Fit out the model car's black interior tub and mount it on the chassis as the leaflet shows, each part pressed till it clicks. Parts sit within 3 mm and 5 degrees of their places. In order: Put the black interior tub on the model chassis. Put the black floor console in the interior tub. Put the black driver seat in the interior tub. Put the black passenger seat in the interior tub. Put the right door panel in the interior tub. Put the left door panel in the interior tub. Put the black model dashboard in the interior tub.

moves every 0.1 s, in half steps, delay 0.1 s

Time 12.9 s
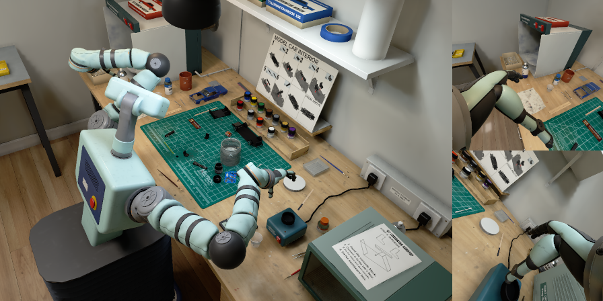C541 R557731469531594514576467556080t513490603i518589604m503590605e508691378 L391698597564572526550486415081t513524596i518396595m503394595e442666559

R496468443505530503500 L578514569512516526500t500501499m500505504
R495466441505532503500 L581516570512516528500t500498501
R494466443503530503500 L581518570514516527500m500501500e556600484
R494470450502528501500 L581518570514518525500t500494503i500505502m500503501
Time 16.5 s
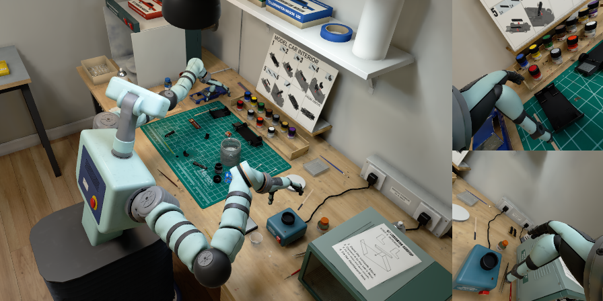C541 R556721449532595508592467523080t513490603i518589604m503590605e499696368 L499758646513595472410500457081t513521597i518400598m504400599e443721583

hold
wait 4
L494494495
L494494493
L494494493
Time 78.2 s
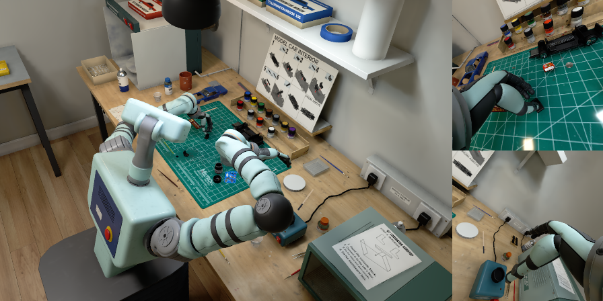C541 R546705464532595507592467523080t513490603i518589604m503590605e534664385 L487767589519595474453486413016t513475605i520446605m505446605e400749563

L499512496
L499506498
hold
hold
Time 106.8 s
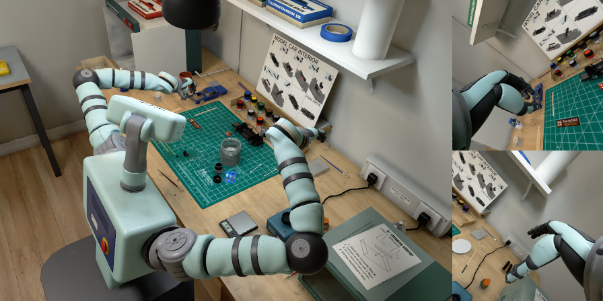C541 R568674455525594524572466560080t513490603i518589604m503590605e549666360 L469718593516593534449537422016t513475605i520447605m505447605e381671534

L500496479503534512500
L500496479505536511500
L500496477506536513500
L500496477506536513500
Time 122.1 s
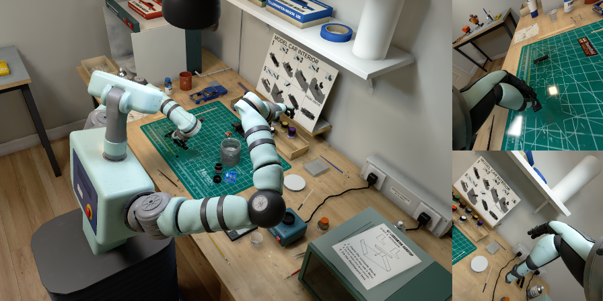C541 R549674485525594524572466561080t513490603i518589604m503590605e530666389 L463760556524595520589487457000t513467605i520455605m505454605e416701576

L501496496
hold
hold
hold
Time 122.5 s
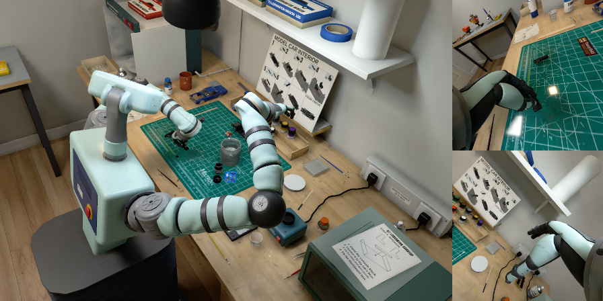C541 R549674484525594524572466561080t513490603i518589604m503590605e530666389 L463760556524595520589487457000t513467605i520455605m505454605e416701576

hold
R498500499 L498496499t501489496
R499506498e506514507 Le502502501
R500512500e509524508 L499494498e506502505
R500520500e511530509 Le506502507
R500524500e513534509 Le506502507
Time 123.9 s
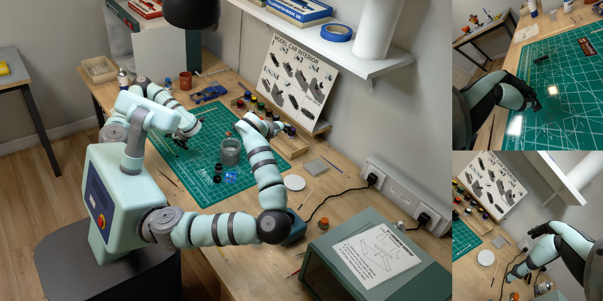C541 R550693485524594523572467561080t513490603i518589604m503590605e537688393 L463760556524595520589486457000t513467604i520455605m505454605e419703580

R496534499e516550512 L498498499e506514505
R498528499e516548512 Le504506501
R497522497e513540511 L500498500e503496497
R495516497e510530507 L499498498e503492495
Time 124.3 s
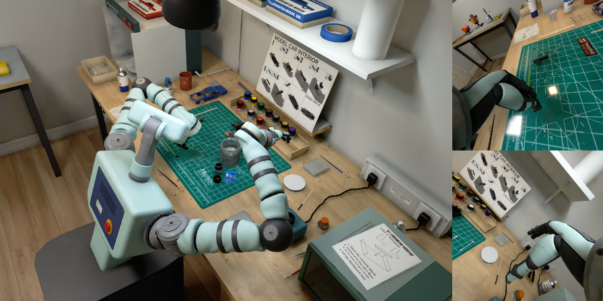C541 R550701485524594524572467561080t513490603i518589604m503590605e540698394 L463760556524595520589487456000t513467604i520455605m505454605e419705581

R494510495501500498500e508524506 Le503492495
R494508495e509522508 L498500499
R496502499e506512505
R498500501e501502504
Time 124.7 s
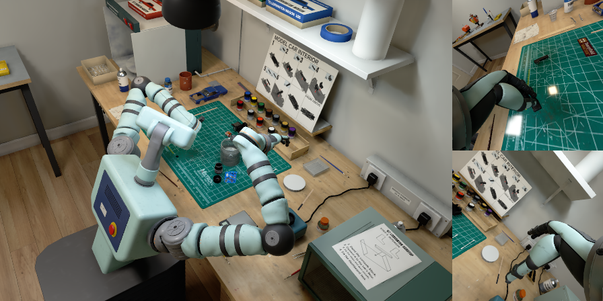C541 R549704484525594524572465560080t513490603i518589604m503590605e542703395 L463760556524595520589486457000t513467604i520455605m505454605e419703580

R498496499
hold
hold
hold
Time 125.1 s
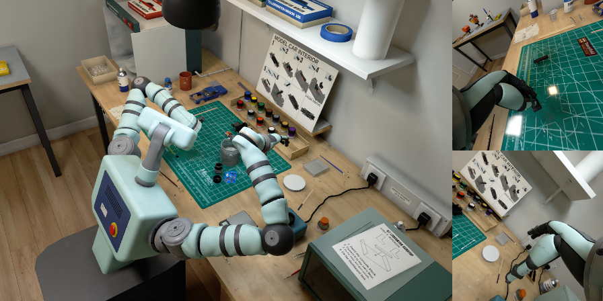C541 R549704484525594524572466560080t513490603i518589604m503590605e542703395 L463760556524595520589487457000t513467604i520455605m505454605e419703580

Rm500499500
Ri498500500m500487500
Ri497500500m500460488
Ri496500500m501453471
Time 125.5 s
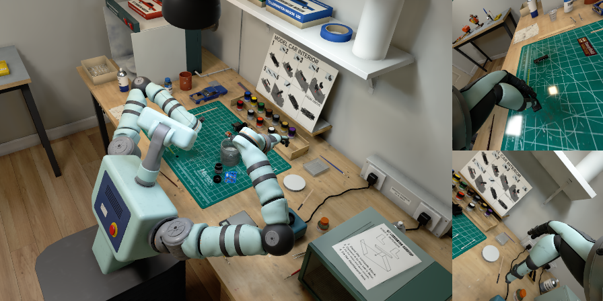C541 R549704484525594524572466560080t513490603i517589604m503587605e542703395 L463760556524595520589487457000t513467604i520455605m505454605e419703580

Ri497500500m502463460
Ri498500500m502483468
hold
hold
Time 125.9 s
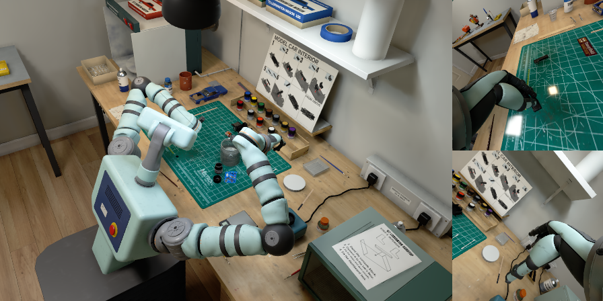C541 R549704484525594524572466560061t513490603i514589604m505538568e542703395 L463760556524595520589487457000t513467604i520455605m505454605e419703580

hold
Rm500500499 L513482502501506502500
L532470510501512502500e515470485
L556464519501516502500e527468480
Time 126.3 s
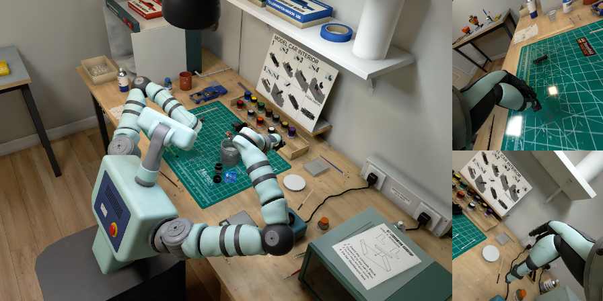C541 R549704484525594524572466560060t513489603i513589604m505536563e542703395 L464759556524595520588487455000t513467604i520455605m505454605e419702579

L575466530501520502500e534474482
L587478542504520501500e547486482
L590490547506516498500e552496485
L591496549507516496500e556516492
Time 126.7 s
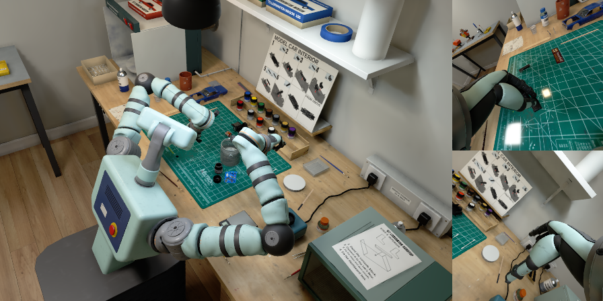C541 R549704484525594524572466560060t513489603i513589604m505537562e542703395 L480753563524595518582490443000t513467604i520455605m505454605e426696575

L591498549507516496500
L592504551503516497500
L592510551499514496500
L590512553496512495500
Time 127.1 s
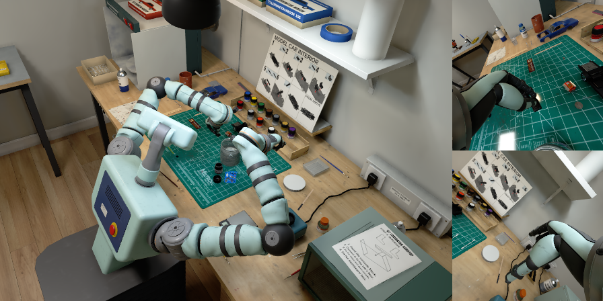C541 R549704484525594524572466560060t513489603i513589604m505537562e542703395 L501753574527595518575491434000t513467604i520455605m505454605e438700573

L588514554496512495500
L586516552494512495500
L580516548494512495500
L559514537495508497500i499505498m499506496
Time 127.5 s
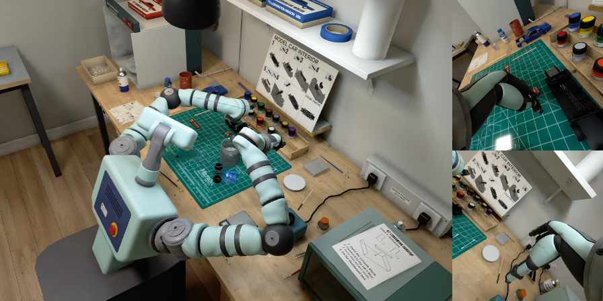C541 R549704484525594524572466560060t513489603i513589604m505537562e542703395 L521756585529595511569487428000t513467604i520455605m505454605e450713572

L536510523497506497500
L518504511
L506500505
hold
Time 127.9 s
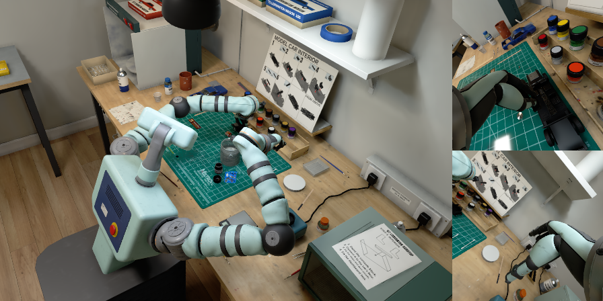C541 R549704484525594524572466560060t513489603i513589604m505537562e542703395 L531758591531595506565484426000t513467604i521455605m505455604e458719569

hold
Li498506498m500505498
hold
hold
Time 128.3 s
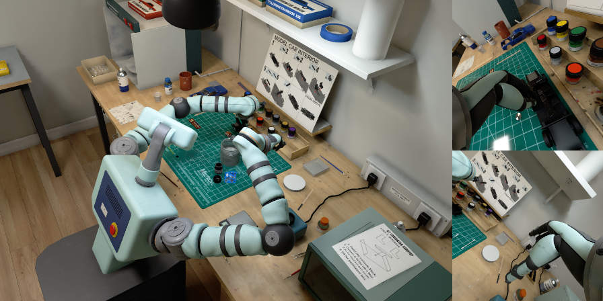C541 R549704484525594524572466560060t513489603i513589604m505537562e542703395 L531759591531595507565484426000t513467604i520455605m505454604e458720569

hold
hold
L499506498501506502500e508542500
L499516502502512501500e506570507
L495526506e502560506
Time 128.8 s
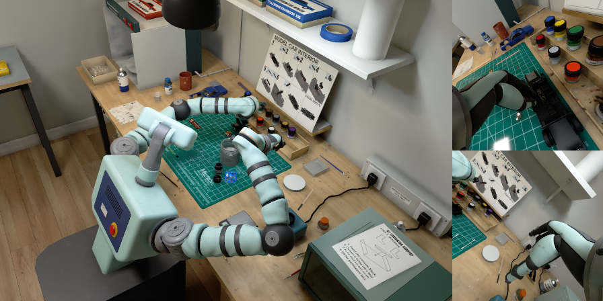C541 R549704484525594524572466560060t513489603i513589604m505537562e542703395 L531760591531595506563484424000t513467604i520455605m505454605e458723569

L495526504e502538501
L495520497e506524498
L497512497e505518496
L498508499
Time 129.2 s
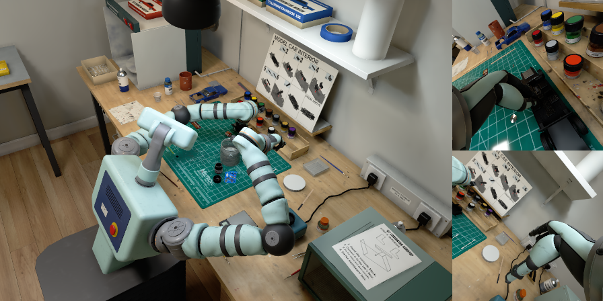C541 R549704484525594524572466560060t513489603i513589604m505537562e542703395 L531766592531595506561485422000t513467604i520455605m505454605e458731571

L498504499
hold
hold
hold
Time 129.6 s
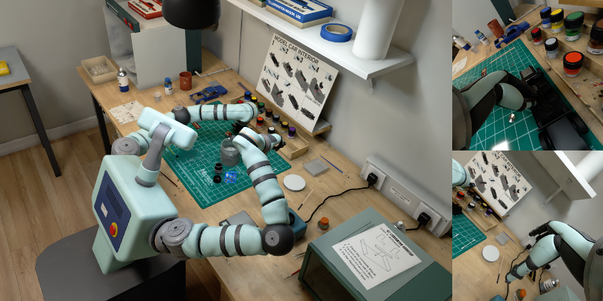C541 R549704484525594524572466560060t513489603i513589604m505537562e542703395 L531767592531595506561485422000t513467604i520455605m505454605e458733571

hold
L498502499
L498506499
L495510497
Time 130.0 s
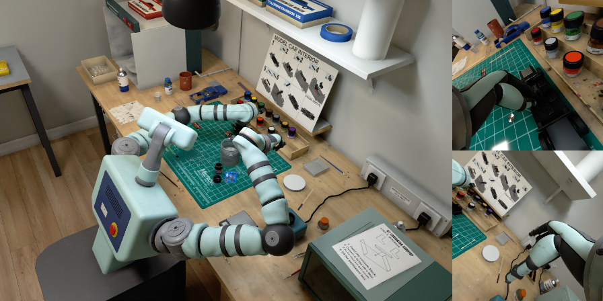C541 R549704484525594524572466560060t513489603i513589604m505537562e542703395 L531767592531595506561485422000t513467604i520455605m505454605e458733571

L498512499e505522494
hold
hold
L498502499
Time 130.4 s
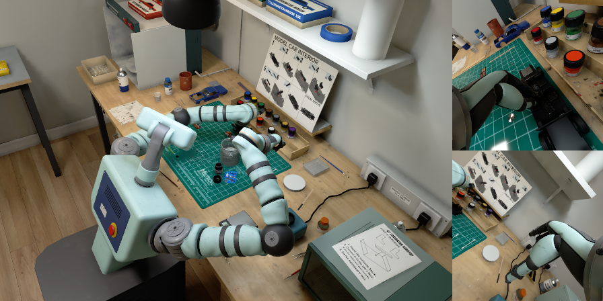C541 R549704484525594524572466560060t513489603i513589604m505537562e542703395 L531768592532595506561485422000t513467604i520455605m505455604e458735570

L498496499
L498492499
L498490499
L498488499
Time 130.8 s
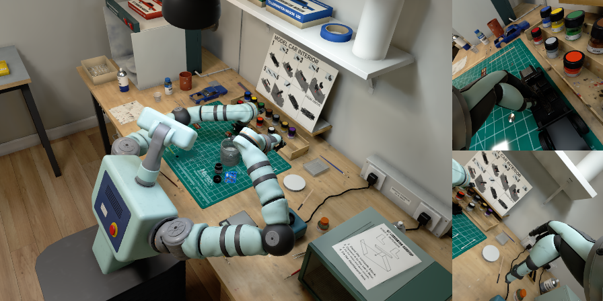C541 R549705484524594524572466560060t513489603i513589604m505537562e542703395 L531767592531595506561485422000t513467604i520455605m505454605e458734571

L497488497
hold
hold
hold
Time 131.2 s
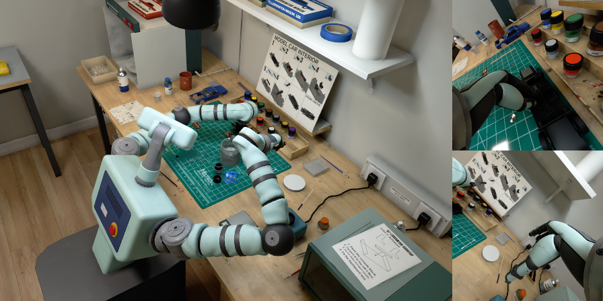C541 R549704484525594524572466560060t513489603i513589604m505537562e542703395 L531766592531595506561485422000t513467604i520455606m505454605e458733570

hold
hold
L495496497
Lt500489496m500505498
hold
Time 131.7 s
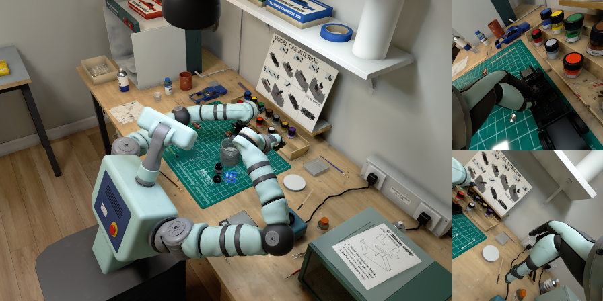C541 R549704484525594524572466560060t513489603i513589604m505537562e542703395 L531766592531595506561485422000t513467604i520455606m505454605e458733570

hold
hold
L496500499
L496504499t501492497i499505498m500504498
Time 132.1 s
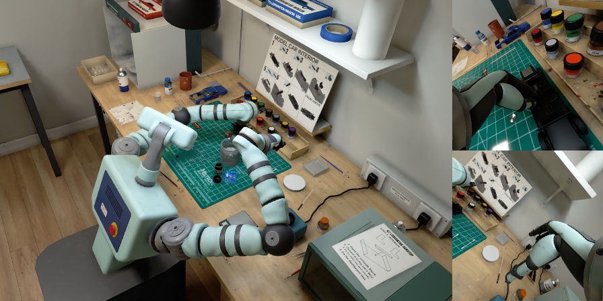C541 R549704484525594524572466560060t513489603i513589604m505537562e542703395 L531766592531595506561485422000t512467604i520455606m505454605e458733571

L498502499t500497499i500502499m500501499
Lt500501500i500499500m500499500
L497496497t500501500i500498500
Lt500502500i500498500m500498500
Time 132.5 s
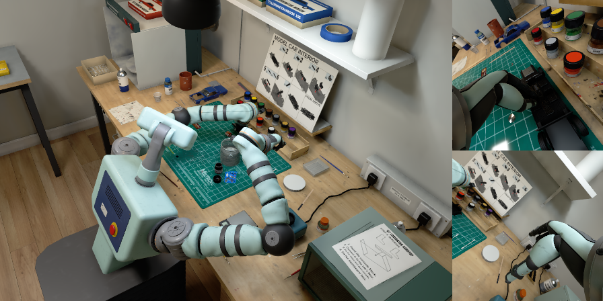C541 R549704484525594524572466560060t513489603i513589604m505537562e542703395 L531767592531595506561485422002t512468605i521454606m505453605e458734571

Lt500502500i500497500m500497500
Lt500505500i500493500m500494500
Li500494500m500496500
hold
